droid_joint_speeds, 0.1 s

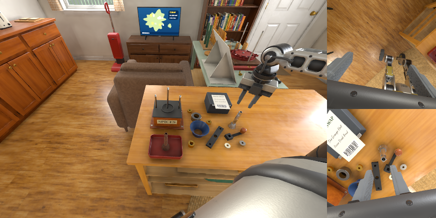R joints 85 98 -94 99 -90 81 61, 312 -536 175, 0 1 -100, -87 -49 -1, 35. L joints -26 136 39 95 131 -90 30, 416 288 427, 0 0 -100, 0 -100 0, 110. Torso joints 454. Base. Head -27 46. Camera 112 -36 548, 63 -31 -72, -45 -89 0

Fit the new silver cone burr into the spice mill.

[-0.13, -0.04, -0.13, -0.14, 0.00, -0.26, 0.15, 0.68, 0.02, -0.01, 0.00, 0.02, 0.00, 0.00, 0.01, 0.00, 0.000, 0.000, 0.000, 0.00, 0.00, 0.00]
